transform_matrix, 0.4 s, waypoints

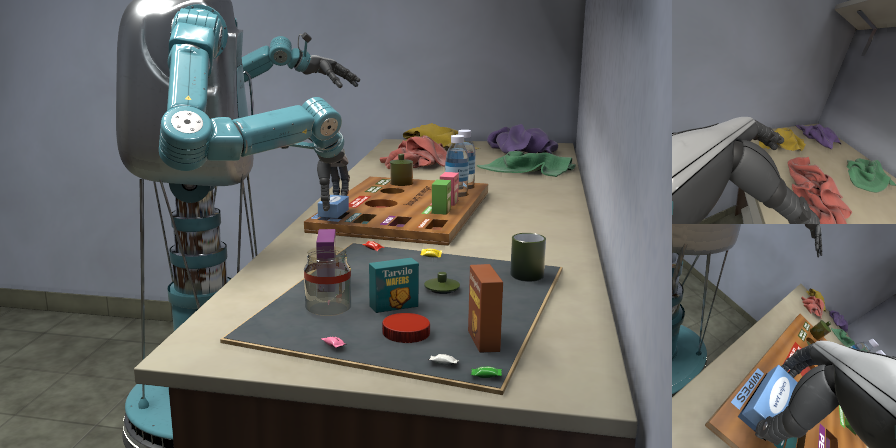R 338 -272 64, 0 0 -100, 40 92 0, 71, tips 15 4 124, 23 90 125, 6 90 125. L 429 430 247, 71 -41 -57, -50 -86 0, 96, tips 15 12 123, 21 -106 124, 4 -106 125. Base. Camera 245 -1906 484, 6 96 -28, 100 -7 -2
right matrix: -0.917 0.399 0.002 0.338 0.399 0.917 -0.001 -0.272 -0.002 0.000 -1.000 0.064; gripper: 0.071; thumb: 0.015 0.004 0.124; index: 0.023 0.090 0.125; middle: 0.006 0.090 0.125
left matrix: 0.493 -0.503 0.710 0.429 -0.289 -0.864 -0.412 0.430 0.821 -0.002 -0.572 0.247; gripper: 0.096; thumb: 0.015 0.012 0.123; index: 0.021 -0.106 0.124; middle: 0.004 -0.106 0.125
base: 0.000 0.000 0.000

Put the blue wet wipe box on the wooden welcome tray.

right matrix: -0.917 0.399 0.002 0.340 0.399 0.917 -0.001 -0.273 -0.002 0.000 -1.000 0.046; gripper: 0.056; thumb: 0.015 0.014 0.124; index: 0.024 0.087 0.126; middle: 0.006 0.084 0.125
left matrix: 0.499 -0.504 0.706 0.429 -0.292 -0.864 -0.410 0.430 0.816 -0.002 -0.578 0.247
